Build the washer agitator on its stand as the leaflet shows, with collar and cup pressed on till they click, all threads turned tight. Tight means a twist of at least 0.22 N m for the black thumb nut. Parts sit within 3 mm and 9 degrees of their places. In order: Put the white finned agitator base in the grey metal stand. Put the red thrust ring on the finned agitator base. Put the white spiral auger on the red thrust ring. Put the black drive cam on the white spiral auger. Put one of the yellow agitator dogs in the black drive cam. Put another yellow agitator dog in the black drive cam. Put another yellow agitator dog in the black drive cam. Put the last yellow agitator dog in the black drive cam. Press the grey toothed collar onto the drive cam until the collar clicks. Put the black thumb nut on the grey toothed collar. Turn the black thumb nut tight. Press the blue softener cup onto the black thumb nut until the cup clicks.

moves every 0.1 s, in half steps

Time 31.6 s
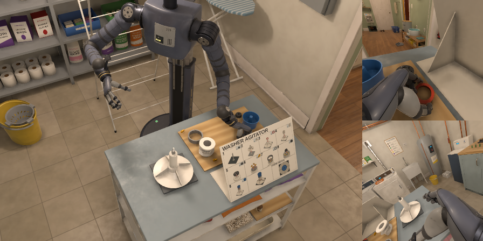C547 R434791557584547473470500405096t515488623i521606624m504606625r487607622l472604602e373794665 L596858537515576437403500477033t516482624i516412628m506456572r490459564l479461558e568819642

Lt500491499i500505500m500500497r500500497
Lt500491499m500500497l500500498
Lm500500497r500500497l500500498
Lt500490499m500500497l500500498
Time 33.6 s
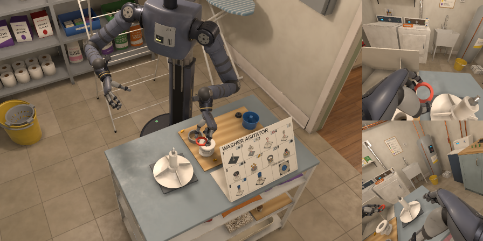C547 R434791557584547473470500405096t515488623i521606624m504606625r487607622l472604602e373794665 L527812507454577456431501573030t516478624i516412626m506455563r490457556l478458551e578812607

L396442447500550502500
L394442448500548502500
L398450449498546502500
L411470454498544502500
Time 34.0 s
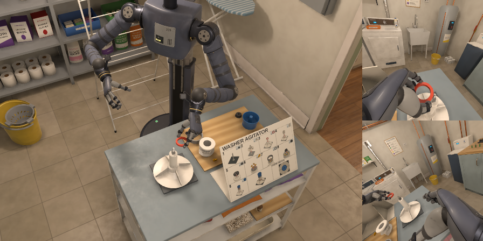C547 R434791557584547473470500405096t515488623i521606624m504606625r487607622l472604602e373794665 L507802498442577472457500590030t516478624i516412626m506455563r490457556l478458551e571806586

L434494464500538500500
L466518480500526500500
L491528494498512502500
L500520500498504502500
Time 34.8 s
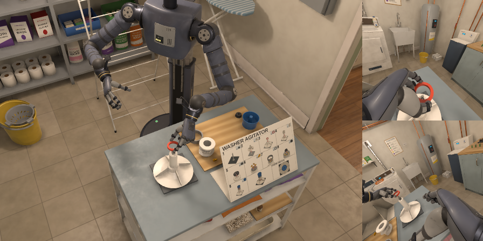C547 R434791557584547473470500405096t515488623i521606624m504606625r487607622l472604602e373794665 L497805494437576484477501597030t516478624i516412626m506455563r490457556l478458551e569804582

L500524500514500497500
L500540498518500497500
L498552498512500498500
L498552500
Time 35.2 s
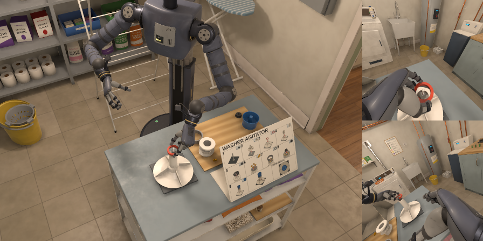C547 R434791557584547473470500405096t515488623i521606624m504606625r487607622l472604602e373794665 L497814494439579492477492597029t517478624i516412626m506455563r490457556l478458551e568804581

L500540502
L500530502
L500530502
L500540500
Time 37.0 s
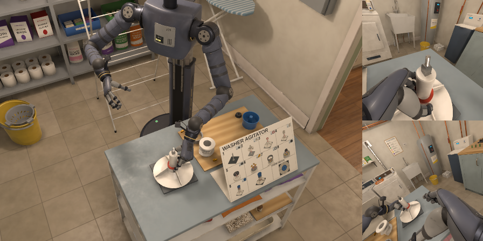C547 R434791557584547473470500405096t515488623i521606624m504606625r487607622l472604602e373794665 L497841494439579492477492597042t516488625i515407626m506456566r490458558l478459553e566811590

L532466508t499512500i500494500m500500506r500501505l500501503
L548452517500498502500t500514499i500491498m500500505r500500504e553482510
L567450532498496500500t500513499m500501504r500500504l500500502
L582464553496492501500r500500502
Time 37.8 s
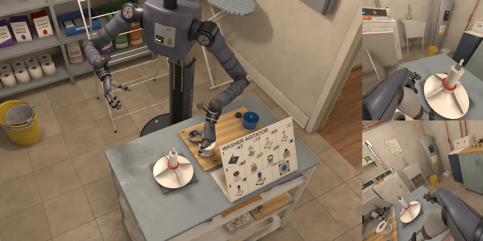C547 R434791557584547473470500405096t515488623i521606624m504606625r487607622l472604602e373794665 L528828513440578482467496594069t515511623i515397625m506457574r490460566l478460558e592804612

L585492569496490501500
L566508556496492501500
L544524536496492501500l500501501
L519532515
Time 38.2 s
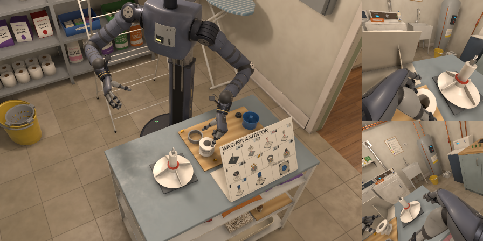C547 R434791557584547473470500405096t515488623i521606624m504606625r487607622l472604602e373794665 L542829525441576475461499592069t515511623i515398625m506457574r490460566l479460559e598800631

L502530502
L498518498
hold
L500500502
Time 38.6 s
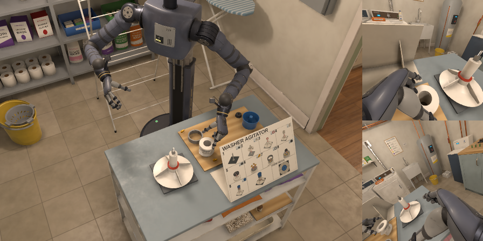C547 R434791557584547473470500405096t515488623i521606624m504606625r487607622l472604602e373794665 L542833525441576475460499592069t515511623i515398625m506457574r490460566l478461559e597801632

hold
hold
L498514498500500498500
L498526498t500493501i500504501
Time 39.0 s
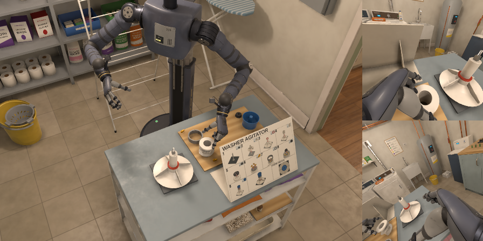C547 R434791557584547473470500405096t515488623i521606624m504606625r487607622l472604602e373794665 L542834525441577475460500592069t515511623i515398625m506457574r490460566l478461559e596802632

L496530499t500492501i500505501
L496528499t500493500i500504500
L498520498t500495500i500499499
L498512500t500495500i500493498
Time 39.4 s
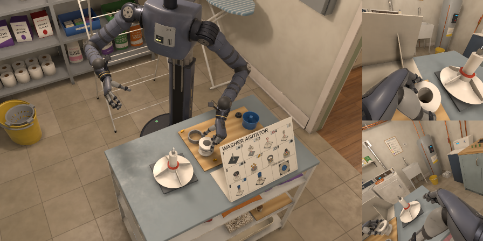C547 R434791557584547473470500405096t515488623i521606624m504606625r487607622l472604602e373794665 L542839524441577474460500592056t516503624i515406627m506457574r490460566l478461559e594804633

L500506500t500489501i500503500m500500499r500500499l501500499
Lt499479501i500516502m500500497r500500497l501500497
Lt500470500i501528502
Lm500500497r500500497l501500497
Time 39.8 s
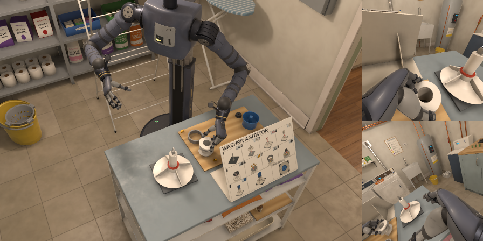C547 R434791557584547473470500405096t515488623i521606624m504606625r487607622l472604602e373794665 L542840524441577474460500592054t516501624i516407627m506457572r490460564l479461557e594804633

L498498500t501468499i501525501m500500497r500500497l501500498
L496482501i500524500m500500497r500500497l500500498
L496458499i500523500m500500497r500500497l500500498e516486489
L495428495
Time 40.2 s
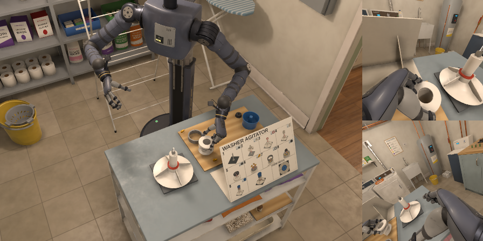C547 R434791557584547473470500405096t515488623i521606624m504606625r487607622l472604602e373794665 L541837524441577474460500592054t515502624i515409628m506457569r490460561l479461555e595803632

L493404495500502500500m500500497r500499497l500499498
L490388492
L483382487500502500500m500500497r500499498l500499498
L469386476500504500500e521466418
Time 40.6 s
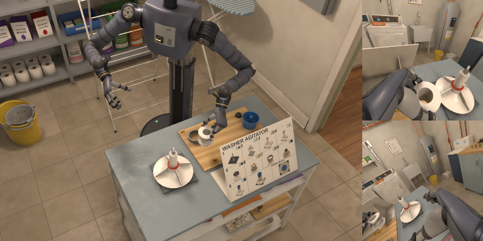C547 R434791557584547473470500405096t515488623i521606624m504606625r487607622l472604602e373794665 L539813522441577475461500592054t515502624i515409627m506457565r490459558l479460552e600798623

L454396464500506500500m500499498r499499498l500499499e516460397
L437410451500508500500
L425426441500510500500
L418440437500510500500m500499499r500498499l500499500
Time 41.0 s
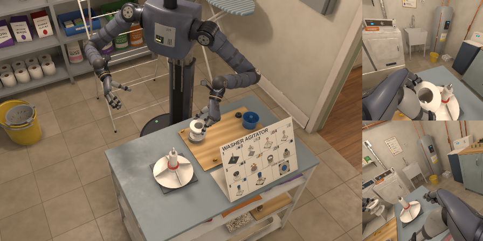C547 R434791557584547473470500405096t515488623i521606624m504606625r487607622l472604602e373794665 L528795514440577478465500594054t515502624i515409627m506456563r490458556l478459551e600789598

L414452435500508500500
L412454434500510502500
L409456432500510502500
L419476441500510500500
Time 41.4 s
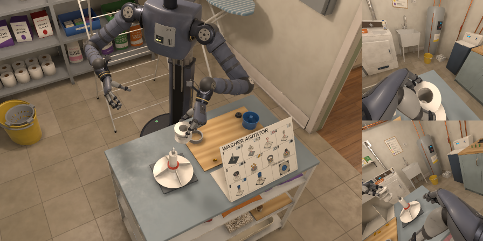C547 R434791557584547473470500405096t515488623i521606624m504606625r487607622l472604602e373794665 L507783499439577483472499596055t515502624i515409627m506455562r490457556l478458551e585786575

L436500454498508500500
L462520475498506500500
L486530493
L498524500
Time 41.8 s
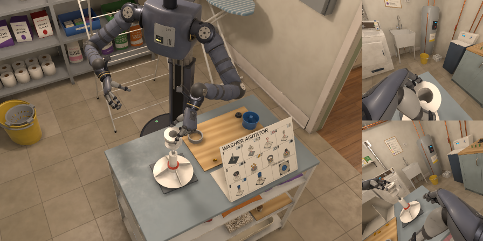C547 R434791557584547473470500405096t515488623i521606624m504606625r487607622l472604602e373794665 L498786492439578486477500597055t515502624i515409627m506455562r490457556l478458551e576788570

hold
hold
L498500500
hold
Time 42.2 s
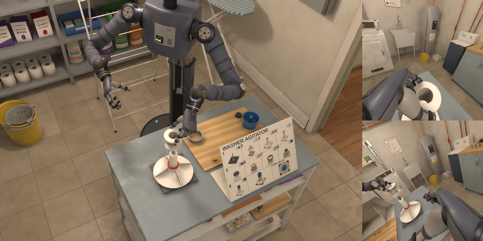C547 R434791557584547473470500405096t515488623i521606624m504606625r487607622l472604602e373794665 L498787492438577485477500597055t515502624i515409627m506455562r490457556l478458551e576789570

hold
L502518502498500502500
L502536502497500505500
L502548500
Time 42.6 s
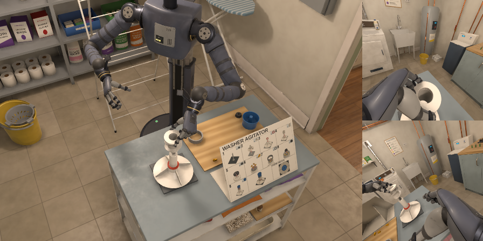C547 R434791557584547473470500405096t515488623i521606624m504606625r487607622l472604602e373794665 L498791492437576485477501597055t515502624i515409627m506455562r490457556l478458551e577791573

L500548500
L500540500
L500530500
L500528502
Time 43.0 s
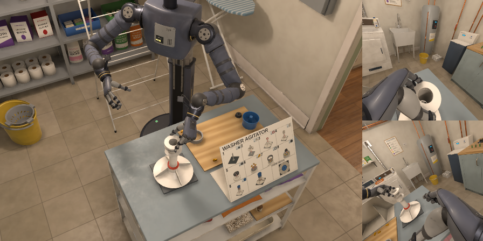C547 R434791557584547473470500405096t515488623i521606624m504606625r487607622l472604602e373794665 L498799492437576484477501597055t515502624i515409627m506455562r490457556l478458551e578794576

L500534502
L500550500
L500564500
L500568502
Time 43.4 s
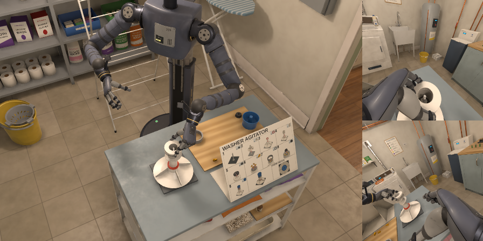C547 R434791557584547473470500405096t515488623i521606624m504606625r487607622l472604602e373794665 L498811492437576484477501597055t515502624i515409627m506455562r490457556l478458551e577798580

L500560502
L500544500
L500528500t501475500i501517501
Lt500492501i500505501
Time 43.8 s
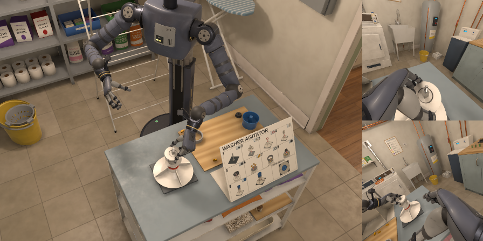C547 R434791557584547473470500405096t515488623i521606624m504606625r487607622l472604602e373794665 L498821492437576484477501597055t515502624i515409627m506455562r490457556l478458551e576801583

Lt500501500i500499500
L500498500t500501500i500498499
hold
L500498500
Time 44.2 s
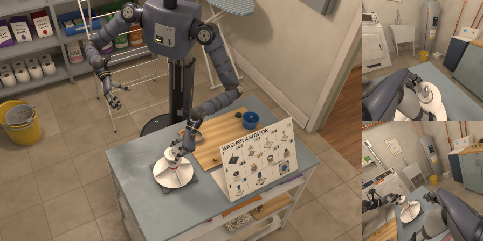C547 R434791557584547473470500405096t515488623i521606624m504606625r487607622l472604602e373794665 L498821492437576484477501597058t515505624i515408627m506455562r490457556l478458551e576801583

hold
L500498502
hold
L505488503t501506499i500493498m500501502r500501502l500501501
L513470506t501508499i500487497m500501507r500502504l501502503
L533456512t500487502i500499500m500501510r500503509l501503508
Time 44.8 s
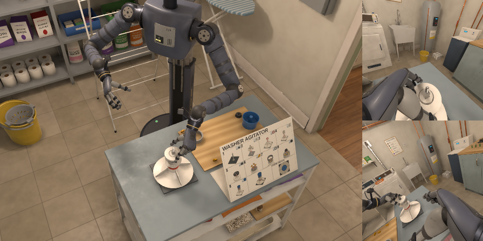C547 R434791557584547473470500405096t515488623i521606624m504606625r487607622l472604602e373794665 L499819492437576484477501597061t515508624i515407627m506456564r490457557l478459552e578800583

L555448522500500502500t500471502i500515502m500501505r500501505l501501504e562462512
L580464533t500495500i500499499m500500505r500501506l500501505
L599498548501500504500t500500499i500501498m500500503
L607522556t500497498i500499497
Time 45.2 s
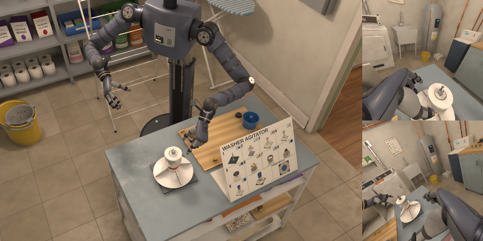C547 R434791557584547473470500405096t515488623i521606624m504606625r487607622l472604602e373794665 L516812499436575484476500597049t515496625i515408627m506457573r490460565l478461559e594791590

L605528557499502504500t500491499i500507499e578460595
L605530557499502506500t500490500i500510500e557476603
L607534558499500504500t500489500i500512500e547474605
L609532556499500504500i500511500e543462595
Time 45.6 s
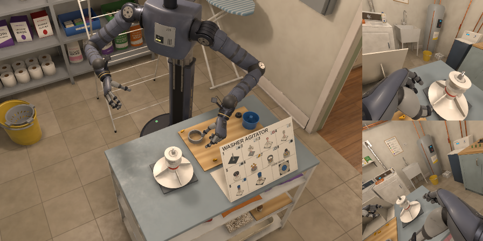C547 R434791557584547473470500405096t515488623i521606624m504606625r487607622l472604602e373794665 L536817510433573484477500597035t515486624i515417626m506456574r490460566l478461560e608784612

L609532556499500504500t500497499i500505499e539450586
L609534556499500504500t500486497i501515497m500500498r500500498l501499498e530452580
L611532556t500502500i500501500m500500501r500499500l501500500e501496589
L611532556501500504500t501492499i501510499m500500499r500500499l500500499e475538593
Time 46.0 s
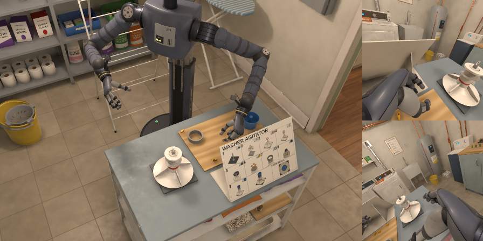C547 R434791557584547473470500405096t515488623i521606624m504606625r487607622l472604602e373794665 L563825523431571483477500597015t515474623i516432624m506457573r490460565l479461559e614777631

L607532558499500504500t499505501i499496501m500500501r500500501l500500501e465548582
L605532559499500504500
L605532559499502504500t499505501i499495501
L605532557499502504500
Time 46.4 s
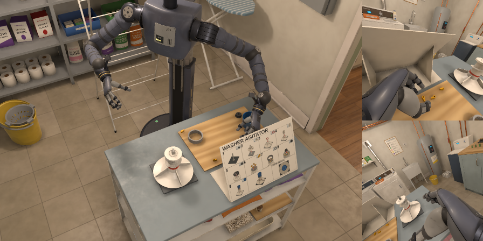C547 R434791557584547473470500405096t515488623i521606624m504606625r487607622l472604602e373794665 L586831536429568483476500597021t515478624i515428625m506457574r490460566l479461559e606786646

L607532554
L607532556501500504500
L607532556499500504500
L596536550499500504500
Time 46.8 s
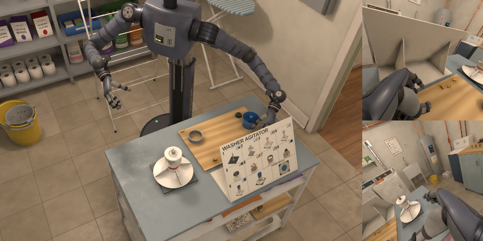C547 R434791557584547473470500405096t515488623i521606624m504606625r487607622l472604602e373794665 L610838548427565482476500597022t515479624i515428625m506457574r490460566l479461559e603791648

L575542540
L546546526500502502500
L516542509e501508475
L500528500
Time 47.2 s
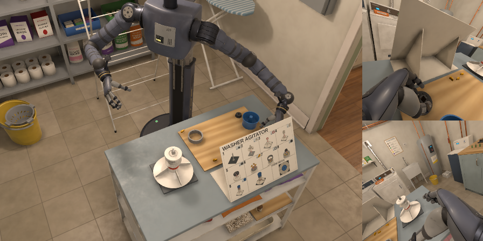C547 R434791557584547473470500405096t515488623i521606624m504606625r487607622l472604602e373794665 L620847554425563482477500597022t515479624i515428625m506457574r490460566l479461559e603793642

L498512500
L498502500
hold
hold
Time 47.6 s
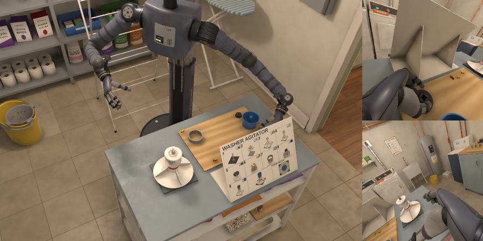C547 R434791557584547473470500405096t515488623i521606624m504606625r487607622l472604602e373794665 L620849554425564482477500597022t515479624i515428625m506457574r490460566l479461559e603794641

L498514498
L496526499
L495530497502500498500
L496528499t500495500i500504500
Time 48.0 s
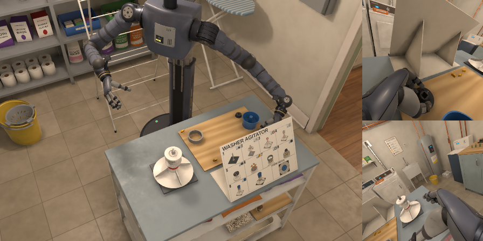C547 R434791557584547473470500405096t515488623i521606624m504606625r487607622l472604602e373794665 L620852554425564482477500597022t515479624i515428625m506457574r490460566l479461559e602795639

L498518498i500505500
L498510500t500495500i500505500
Lt500496500i500505500
Lt500496500i500505500
